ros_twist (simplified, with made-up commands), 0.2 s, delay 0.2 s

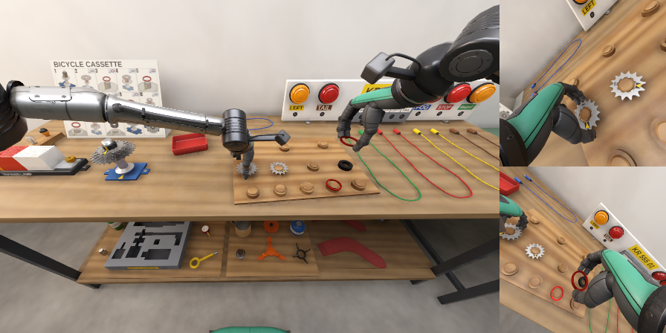R 497 -240 1054, 1 0 -100, 100 9 1, 38, tips 14 19 124, 24 72 125, 6 73 126, -10 42 57, -21 41 52. L 561 10 908, 1 0 -100, -100 7 -1, 63, tips 15 -7 124, 24 -84 125, 6 -85 125, -9 -40 61, -20 -39 55. Base. Head 0 33. Camera 158 0 1272, 74 0 -67, 0 -100 0

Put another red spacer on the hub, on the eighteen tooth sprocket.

right_twist: {linear: {x: 0.000, y: 0.000, z: 0.000}, angular: {x: 0.00, y: 0.00, z: 0.00}}
right_gripper: {position: 0.023}
right_thumb: {thumb_x: 0.000, thumb_y: 0.000, thumb_z: 0.000}
right_index: {index_x: 0.000, index_y: 0.000, index_z: 0.000}
right_middle: {middle_x: 0.000, middle_y: 0.000, middle_z: 0.000}
right_ring: {ring_x: 0.000, ring_y: 0.000, ring_z: 0.000}
right_little: {little_x: 0.000, little_y: 0.000, little_z: 0.000}
left_twist: {linear: {x: 0.001, y: 0.000, z: 0.018}, angular: {x: 0.00, y: 0.00, z: 0.00}}
left_gripper: {position: 0.048}
left_thumb: {thumb_x: 0.000, thumb_y: 0.000, thumb_z: 0.000}
left_index: {index_x: 0.000, index_y: 0.000, index_z: 0.000}
left_middle: {middle_x: 0.000, middle_y: 0.000, middle_z: 0.000}
left_ring: {ring_x: 0.000, ring_y: -0.002, ring_z: -0.006}
left_little: {little_x: -0.001, little_y: -0.003, little_z: -0.005}
cmd_vel: {linear: {x: 0.000, y: 0.000}, angular: {z: 0.00}}
head: {pan: 0.00, tilt: 0.00}
